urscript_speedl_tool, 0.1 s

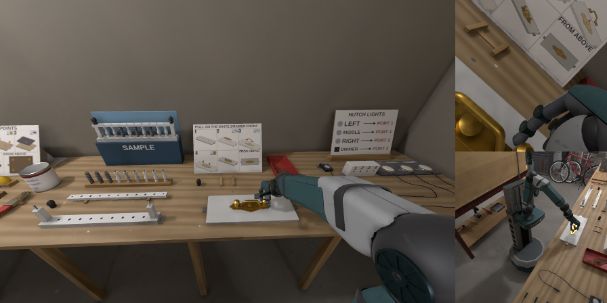R 168 547 476, 0 100 0, -2 0 100, 5, tips 3 31 124, 27 57 125, 6 44 72. Base. Head 12 31. Camera 1451, 0 52 86, 100 0 0

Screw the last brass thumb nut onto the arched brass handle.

speedl(in_tool([0.000, 0.000, 0.000, 0.00, 0.00, 0.00]), a=5)
rq_move(254)
set_thumb([0.026, 0.002, -0.012])
set_index([0.000, 0.000, 0.000])
set_middle([0.000, 0.000, 0.000])
set_base([0.000, 0.000, 0.00])
set_head([0.00, 0.00])
